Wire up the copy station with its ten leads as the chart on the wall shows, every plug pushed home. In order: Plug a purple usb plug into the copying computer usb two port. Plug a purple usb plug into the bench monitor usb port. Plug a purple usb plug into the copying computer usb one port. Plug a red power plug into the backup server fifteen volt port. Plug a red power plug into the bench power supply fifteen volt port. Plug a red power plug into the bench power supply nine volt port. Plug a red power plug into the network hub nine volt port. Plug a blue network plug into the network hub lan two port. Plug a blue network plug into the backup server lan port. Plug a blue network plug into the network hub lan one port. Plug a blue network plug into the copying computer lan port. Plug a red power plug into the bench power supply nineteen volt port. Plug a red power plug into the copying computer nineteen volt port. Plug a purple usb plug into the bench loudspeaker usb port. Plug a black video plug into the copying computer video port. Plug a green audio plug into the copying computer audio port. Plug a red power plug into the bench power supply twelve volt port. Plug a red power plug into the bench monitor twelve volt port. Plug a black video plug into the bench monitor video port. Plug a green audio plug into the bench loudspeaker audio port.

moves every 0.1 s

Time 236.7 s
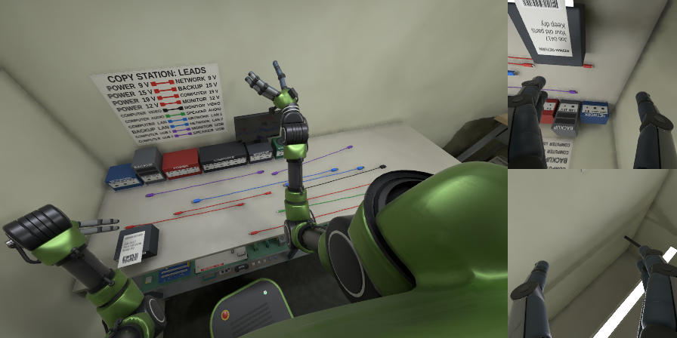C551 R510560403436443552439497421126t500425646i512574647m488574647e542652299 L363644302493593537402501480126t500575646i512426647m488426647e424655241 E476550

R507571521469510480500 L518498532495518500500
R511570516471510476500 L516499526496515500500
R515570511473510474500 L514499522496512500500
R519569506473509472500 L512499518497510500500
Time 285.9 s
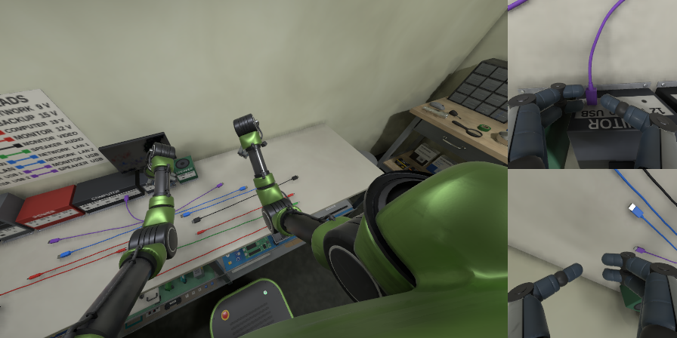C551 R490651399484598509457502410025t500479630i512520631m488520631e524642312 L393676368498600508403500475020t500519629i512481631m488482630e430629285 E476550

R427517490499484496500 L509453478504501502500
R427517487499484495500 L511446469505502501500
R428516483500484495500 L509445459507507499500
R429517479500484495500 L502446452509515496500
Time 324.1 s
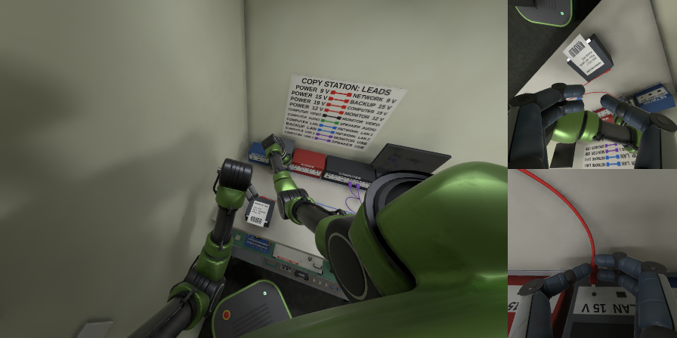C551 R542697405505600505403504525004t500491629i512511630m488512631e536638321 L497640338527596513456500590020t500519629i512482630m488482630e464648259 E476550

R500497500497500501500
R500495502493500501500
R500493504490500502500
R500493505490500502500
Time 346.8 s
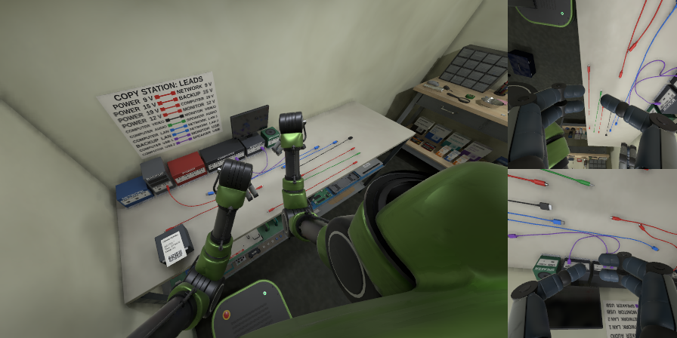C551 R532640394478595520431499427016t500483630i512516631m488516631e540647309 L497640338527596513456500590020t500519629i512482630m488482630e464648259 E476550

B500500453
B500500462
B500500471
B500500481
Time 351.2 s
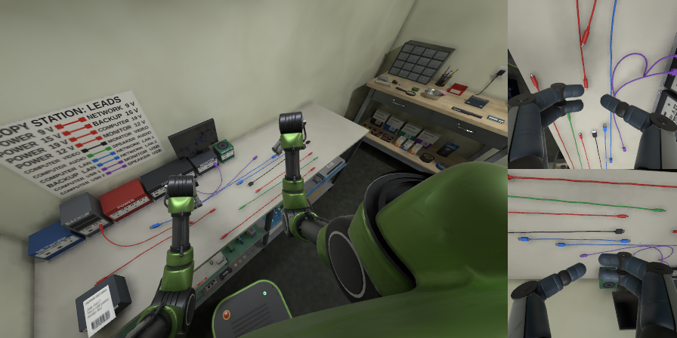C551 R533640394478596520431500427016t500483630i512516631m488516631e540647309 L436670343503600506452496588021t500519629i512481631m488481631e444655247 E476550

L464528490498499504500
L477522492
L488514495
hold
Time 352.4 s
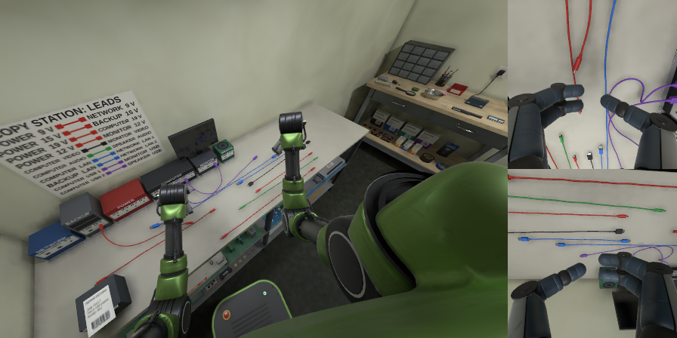C551 R533640394478596520431500427016t500483630i512516631m488516631e540647309 L424680340498600503451496587021t500519629i512481631m488481631e442656243 E476550

L500499499
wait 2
L491506492500501500500t500503500i500498500m500497500
L481515483500502500500
L470526472500503500500i500498500
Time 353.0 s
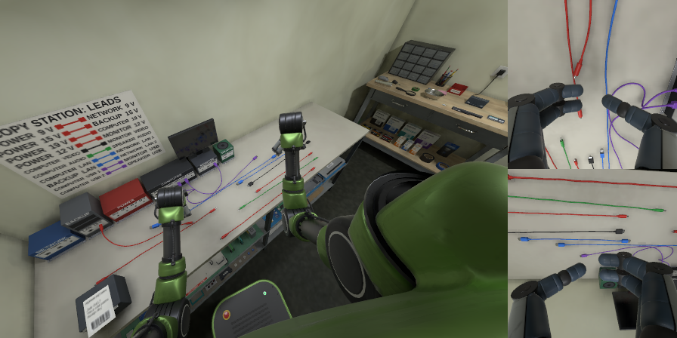C551 R532640393478596520431500427016t500483630i512516631m488516631e540647309 L422682338498600503452496588024t500521629i512480631m488480631e442657241 E476550

L465534467
L470542471501502500500
L480546479
L490542489
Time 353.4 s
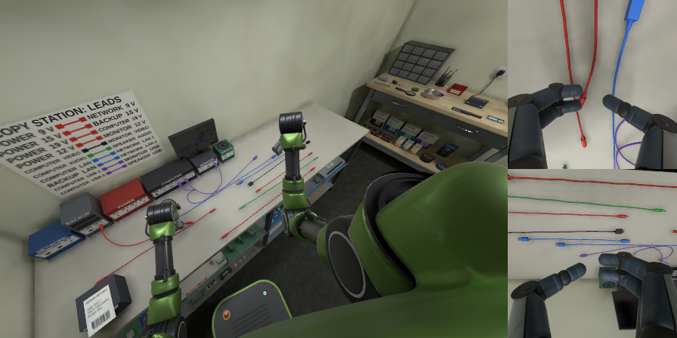C551 R533640394478596520431500427016t500483630i512516631m488516631e541647309 L412696330499600504455496589026t500522629i512479631m488479631e442659231 E476550

L496533495
L499521498
L501511499
L505505499
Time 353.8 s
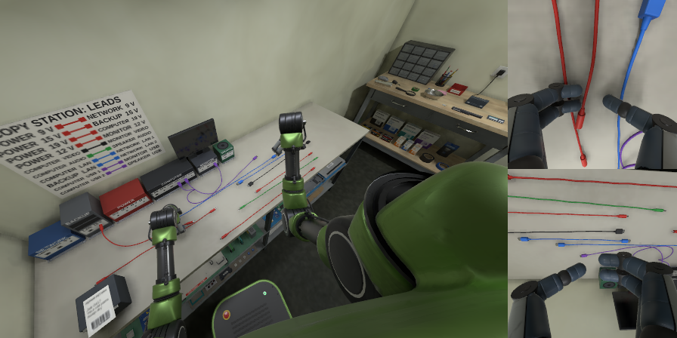C551 R532640394478596520431500427016t500483630i512516631m488516631e540647309 L411703329498600504455496589026t500522629i512479631m488479631e442659228 E476550

L510501500
L514500500
L516500501
L517500501
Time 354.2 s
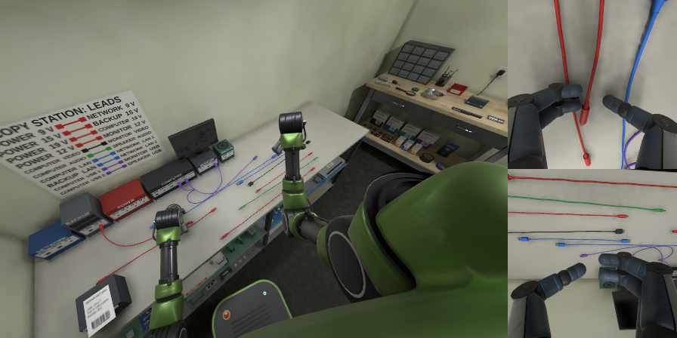C551 R532640394478596520431500427016t500483630i512516631m488516631e540647309 L416703329498600504455496589026t500522629i512479631m488479631e443660228 E476550

L517500501
L515501501
L513501501
L509501500
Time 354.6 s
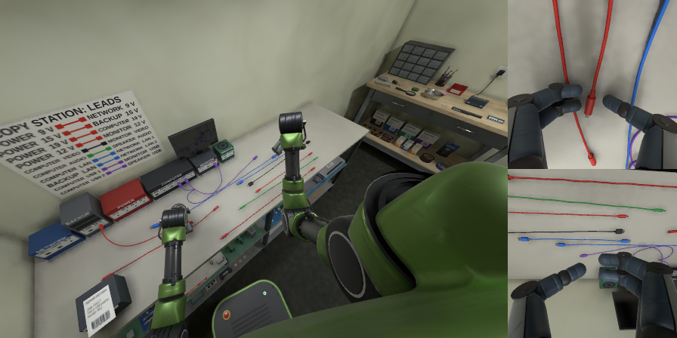C551 R532640394478596520431500427016t500483630i512516631m488516631e540647309 L420704330498600504455496589026t500522629i512479631m488479630e444660227 E476550

hold
hold
hold
Lm500500501
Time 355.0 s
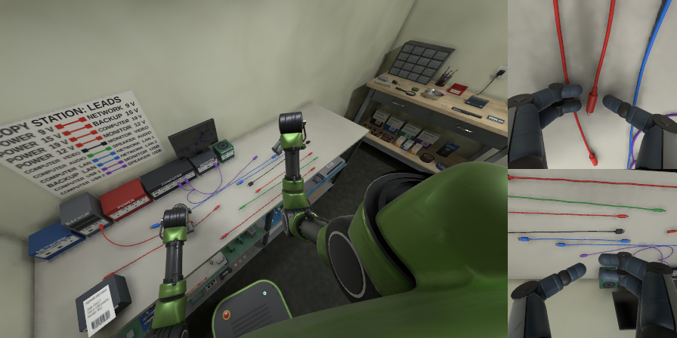C551 R532640394478596520431500427016t500483630i512516631m488516631e540647309 L421704330498600504455496589026t500522629i512479630m488479630e444660227 E476550

Li500499500
hold
L502500500
L503500501m500499501
L504500501
hold
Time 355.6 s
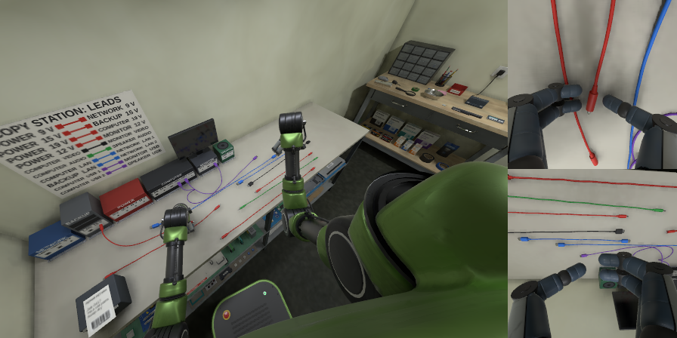C551 R532640394478596520431500427016t500483630i512516631m488516631e540647309 L422704330498600504455496589026t500522629i512479630m488479631e444660228 E476550

L502500500
hold
hold
hold
L499501499t500495500i500505500m500505500
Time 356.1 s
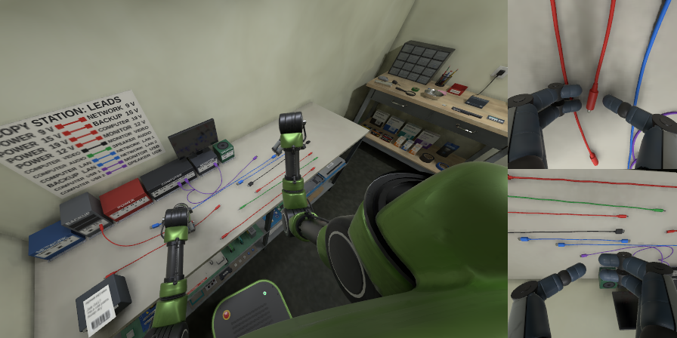C551 R532640394478596520431500427016t500483630i512516631m488516631e540647309 L422704330498600504455496589026t500522629i512479630m488479631e444660228 E476550

L499502498
Lt500495500m500505500
Lt500495500i500505500m500505500
L498501499t500495500i500505500m500505500
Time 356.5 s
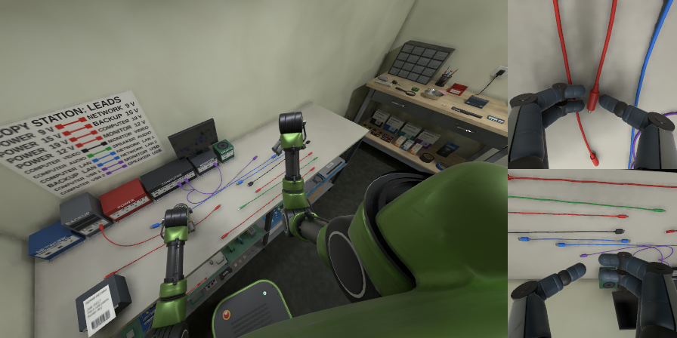C551 R532640394478595520431500427016t500483630i512516631m488516631e540647309 L422704330499600504455496589016t500517629i512483630m488483630e444660228 E476550

Lt500495500i500505500
Lt500495500i500505500m500504500
Lt500495500i500505500m500504500
Lt500499500i500501500m500500501
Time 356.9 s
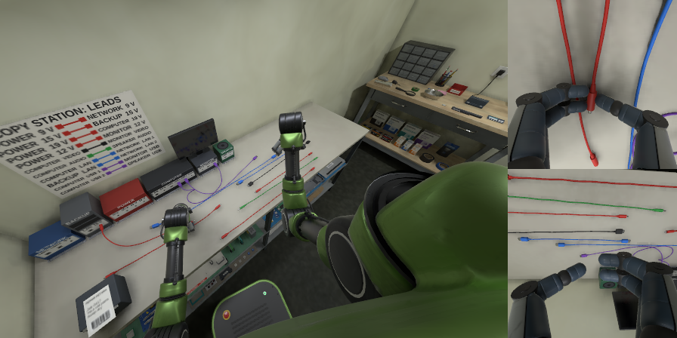C551 R532640394478596520431500427016t500483630i512516631m488516631e540647309 L422704330499600504455496589008t500512630i512487631m488487630e444660228 E476550

Lt500497498i500503499m500502499
Lt500494496i500505497m500504498
Li500505498
hold
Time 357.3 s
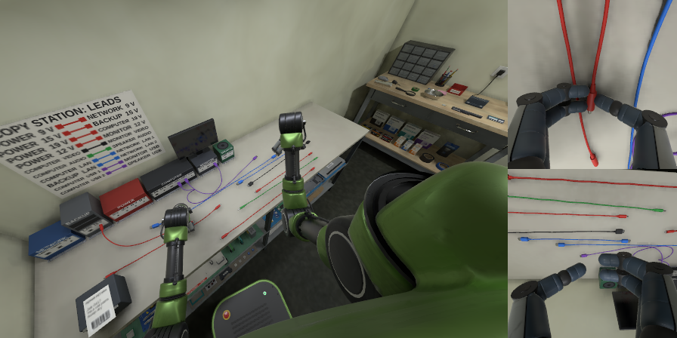C551 R532640394478596520431500427016t500483630i512516631m488516631e540647309 L422704330499600504455496589007t500511629i512488631m488487630e444660228 E476550

hold
L499494500
L497486501501500499500
L493474503503499497500
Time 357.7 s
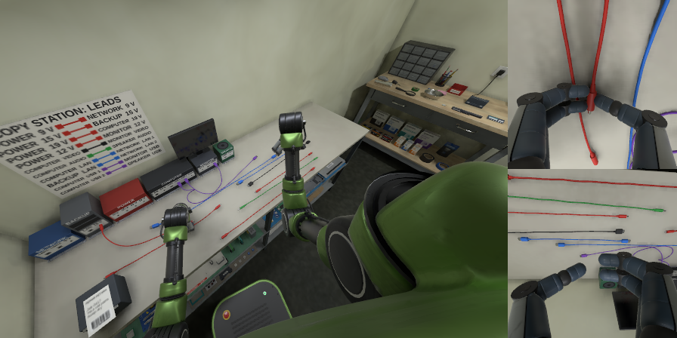C551 R532640394478596520431500427016t500483630i512516631m488516631e540647309 L422703330499600504455496589006t500511629i512488631m488487630e444659228 E476550

L487464505506498494500
L476457509511497491500
L465455514514496490500
L454459520515495493500
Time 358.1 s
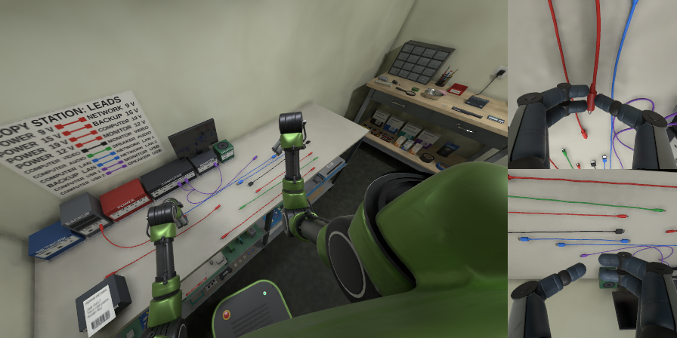C551 R532640394478596520431500427016t500483630i512516631m488516631e540647309 L416690334507599513452491587006t500511629i512488631m488487630e442659230 E476550

L445466525513494497500
L439474528511493502500
L436479528509492505500
L435483527507492507500
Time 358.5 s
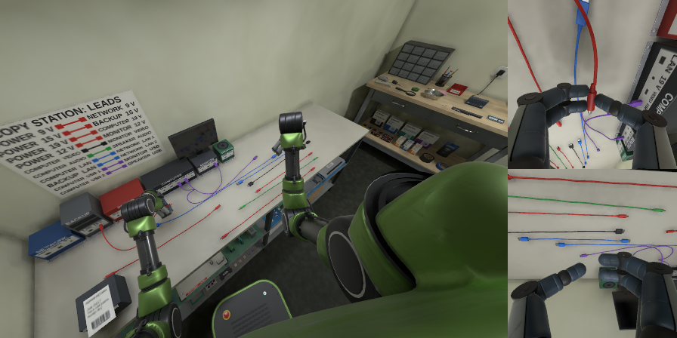C551 R533640394478596520431500427016t500483630i512516631m488516631e540647309 L400682342508596526446482582006t500511629i512488631m488487630e436657238 E476550

L434485525505491509500
L435488523504491510500
L437491522503491511500
L444496519501492511500
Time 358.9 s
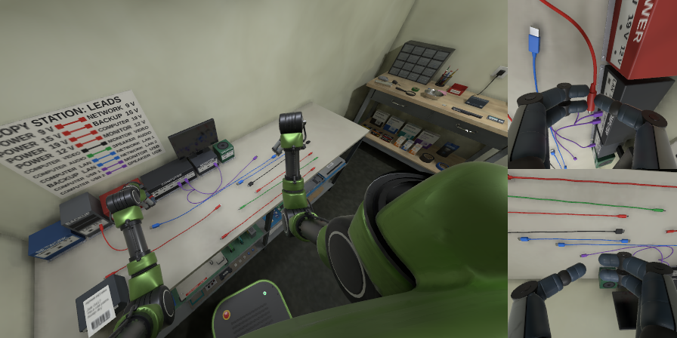C551 R533640394478596520431500427016t500483630i512516631m488516631e540647309 L376677351494595532440472575006t500511629i512488631m488487630e429654247 E476550

L454501516499494511500
L467506512498495510500
L479510509497497508500
L489510506498498506500
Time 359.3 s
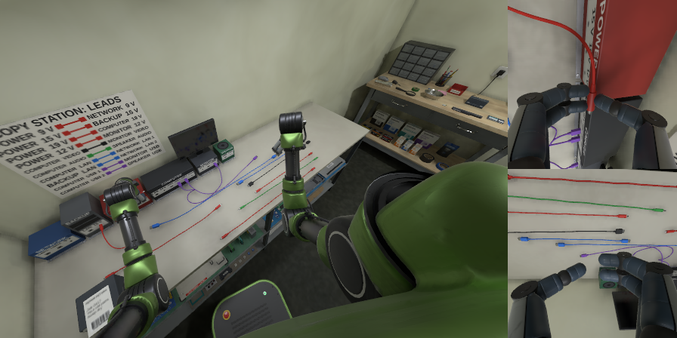C551 R533640393478596520431500427016t500483630i512516631m488516631e541647309 L363678356483594529439466572006t500511629i512488631m488487630e425650253 E476550

L495509503
L497508502
L498507502
L498510502
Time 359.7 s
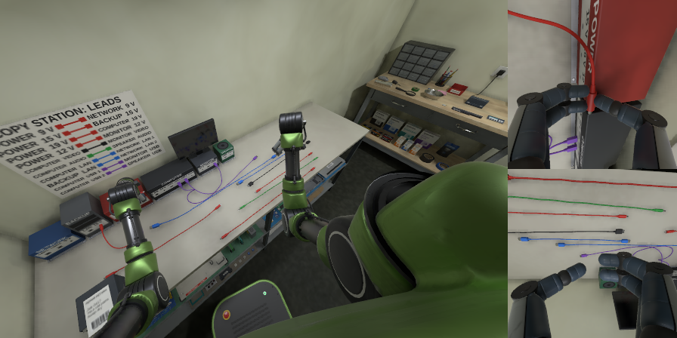C551 R532640394478595520431500427016t500483630i512516631m488516631e540647309 L361680358479594528440465572006t500511629i512488630m488487630e424650255 E476550

L498512502
hold
hold
hold
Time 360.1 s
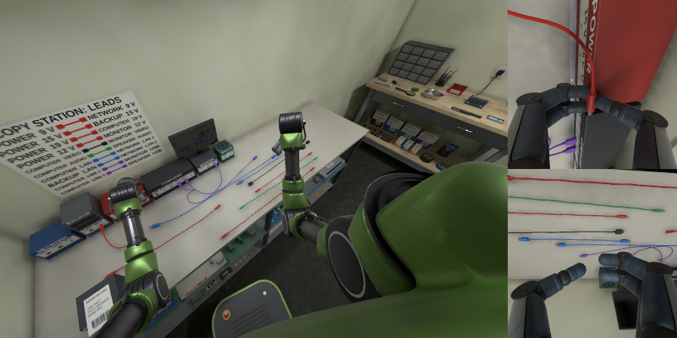C551 R532640394478595520431500427016t500483630i512516631m488516631e540647310 L360681359479593529440464571006t500511628i512488630m488487629e424650256 E476550

L502499495499498499500m500505500
L505490488499494498500t500492496i500507497m500507498
L509488479498487496500t500491496i500508497
L511489472498480494500t500491495i500509496m500507497
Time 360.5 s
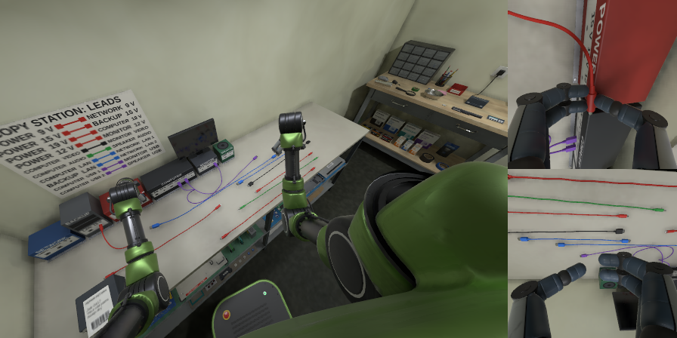C551 R533640394478596520431500427016t500483630i512516631m488516631e541647308 L362680355479594526435467568006t500510628i512487631m488488630e426650253 E476550

L510493467498473492500
L508499465498468491500
L503502467498465490500
L499504470498464489500
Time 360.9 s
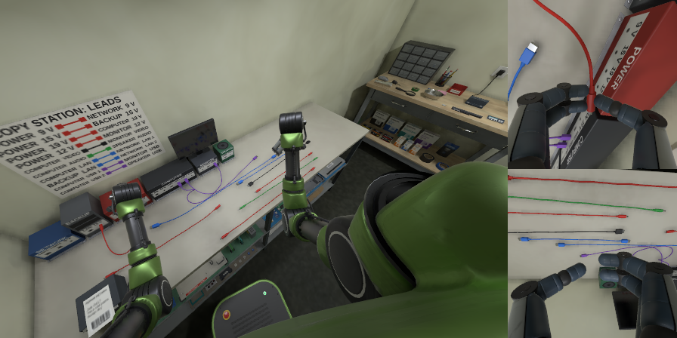C551 R533640394478595520431500427016t500483630i512516631m488516631e540647309 L365678345481596518414475545006t500510628i512487631m488488630e428652252 E476550

L496505473498463489500
L495505475498463489500
L494503477498463490500
L494502477498463490500
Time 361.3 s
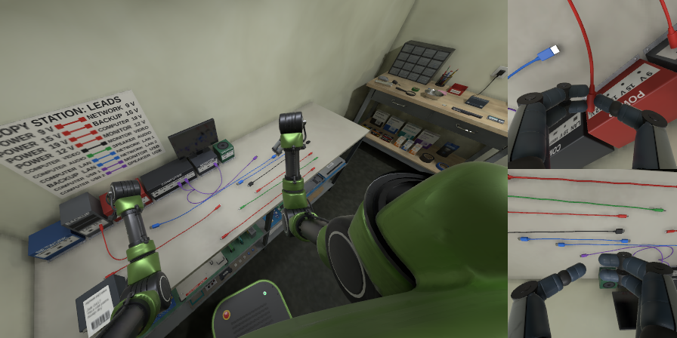C551 R533640393478596520431500427016t500483630i512516631m488516631e541647309 L364680336488599510401487507006t500510628i512487631m488488630e426650255 E476550

L493501479498463491500
L492502480498463492500
L491502484497462494500
L489506486497463496500t500493497i500508496
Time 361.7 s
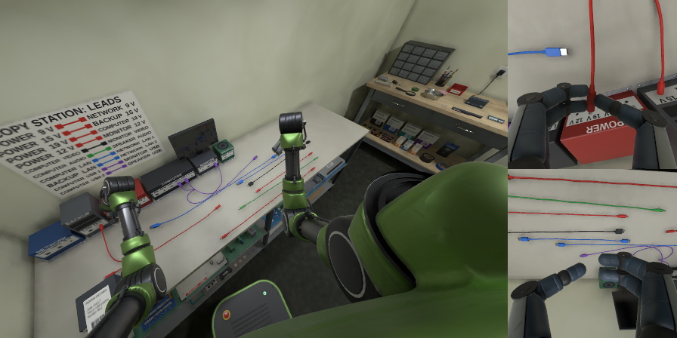C551 R533640393478596520431500427016t500483630i512516631m488516631e541647309 L361681330494600505406496466006t500510628i512487631m488488630e422647260 E476550

L484516495497467498500t500494497i500507496m500506497
L480528504497474499500t500495498m500505497
L479535512498483500500t500494497
L481535516t500493497m500506497
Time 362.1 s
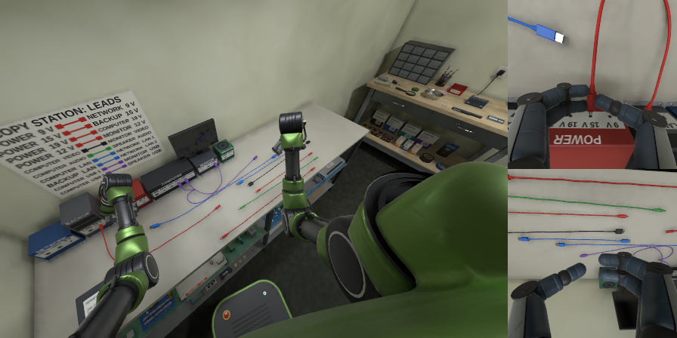C551 R533640393478596520431500427016t500483630i512516631m488516631e541647309 L356689330495600499422496438006t500511629i512487631m488488630e416640267 E476550

L485527515t500492496i500508495
L490518512t500491495i500509495m500507496
hold
L498503502
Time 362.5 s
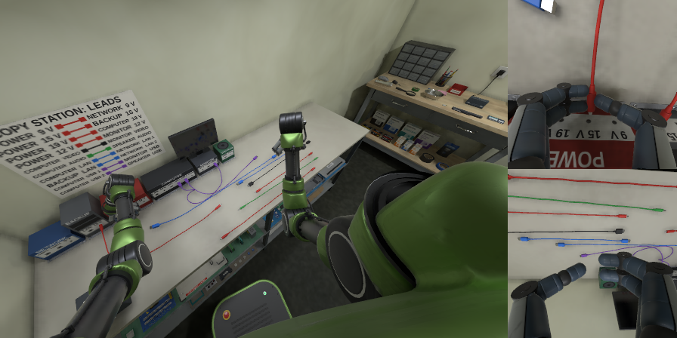C551 R533640393478596520431500427016t500483630i512516631m488516631e541647308 L352696335495600499424495436006t500510629i512487631m488488630e412635272 E476550

Lt500494497i500507496m500505498
hold
hold
L499498500500502499500
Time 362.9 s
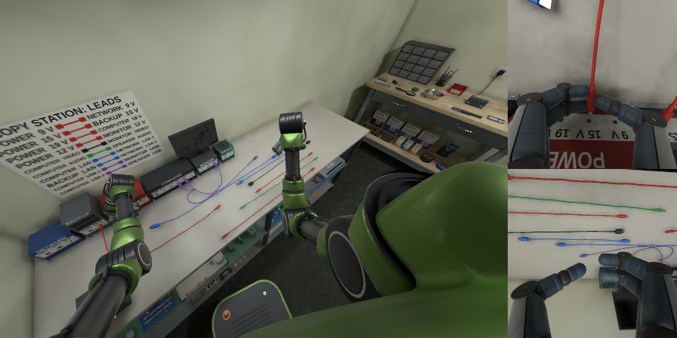C551 R533640393478596520431500427016t500483630i512516631m488516631e541647308 L351697335495600499424496436006t500511629i512487631m488487630e412634273 E476550

L498497502500503499500
L497497503500504499500
L497497504500504499500
L497498504
